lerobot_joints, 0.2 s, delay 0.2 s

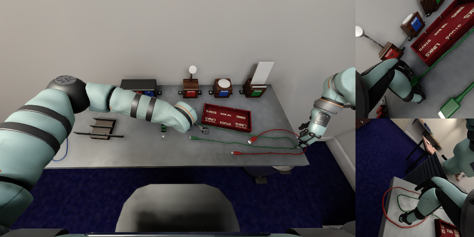R joints 29 82 -28 92 160 -135 -83, 346 -448 52, 0 0 -100, -86 51 0, 49, tips 13 -3 104, 13 81 105, 5 36 63. L joints 83 26 -89 106 61 -87 122, 437 -57 -4, -6 -5 -100, -97 24 4, 19, tips 14 -18 90, 14 -61 90, 5 -37 62. Torso joints 209. Base. Head 0 50. Camera 153 -2 514, 51 0 -86, 0 -100 0
{"right_j1.pos": 29.2, "right_j2.pos": 82.4, "right_j3.pos": -28.5, "right_j4.pos": 92.4, "right_j5.pos": 159.5, "right_j6.pos": -135.1, "right_j7.pos": -82.6, "right_grip.pos": 60, "right_thumb_x.pos": 12.6, "right_thumb_y.pos": -2.5, "right_thumb_z.pos": 103.5, "right_index_x.pos": 12.9, "right_index_y.pos": 81.1, "right_index_z.pos": 104.6, "right_middle_x.pos": 5.2, "right_middle_y.pos": 36.1, "right_middle_z.pos": 62.6, "left_j1.pos": 82.5, "left_j2.pos": 26.4, "left_j3.pos": -88.8, "left_j4.pos": 106.1, "left_j5.pos": 60.5, "left_j6.pos": -87.0, "left_j7.pos": 122.0, "left_grip.pos": 23, "left_thumb_x.pos": 14.0, "left_thumb_y.pos": -17.6, "left_thumb_z.pos": 90.3, "left_index_x.pos": 14.0, "left_index_y.pos": -61.2, "left_index_z.pos": 89.7, "left_middle_x.pos": 5.3, "left_middle_y.pos": -36.6, "left_middle_z.pos": 62.4, "t1.pos": 209.2, "forward.pos": 0.0, "left.pos": 0.0, "turn_left.pos": 0.0, "pan.pos": -0.1, "tilt.pos": 49.9}

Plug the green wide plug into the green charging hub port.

{"right_j1.pos": 29.2, "right_j2.pos": 82.4, "right_j3.pos": -28.5, "right_j4.pos": 92.4, "right_j5.pos": 159.6, "right_j6.pos": -135.1, "right_j7.pos": -82.6, "right_grip.pos": 61, "right_thumb_x.pos": 13.3, "right_thumb_y.pos": -2.9, "right_thumb_z.pos": 104.2, "right_index_x.pos": 12.9, "right_index_y.pos": 81.0, "right_index_z.pos": 104.6, "right_middle_x.pos": 5.2, "right_middle_y.pos": 36.1, "right_middle_z.pos": 62.7, "left_j1.pos": 82.3, "left_j2.pos": 26.2, "left_j3.pos": -89.1, "left_j4.pos": 105.8, "left_j5.pos": 60.5, "left_j6.pos": -86.8, "left_j7.pos": 121.8, "left_grip.pos": 15, "left_thumb_x.pos": 14.0, "left_thumb_y.pos": -22.6, "left_thumb_z.pos": 90.3, "left_index_x.pos": 14.0, "left_index_y.pos": -56.9, "left_index_z.pos": 91.9, "left_middle_x.pos": 5.2, "left_middle_y.pos": -36.7, "left_middle_z.pos": 62.4, "t1.pos": 208.7, "forward.pos": 0.1, "left.pos": -0.2, "turn_left.pos": 0.0, "pan.pos": -0.1, "tilt.pos": 49.9}
